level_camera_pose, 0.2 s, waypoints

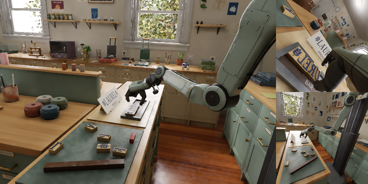R -4 384 999, -9 93 37, -97 -17 19, 40, tips 19 15 148, 19 95 150, 8 53 83, -14 48 75. Base. Camera 1305, 1 31 95, 100 -4 0
R499596500491593537403483519040t500500500i500500500m500500500r500500500 B500500500

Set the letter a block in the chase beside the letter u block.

R493593492487593534401485505037t500502500m500499506r500500503
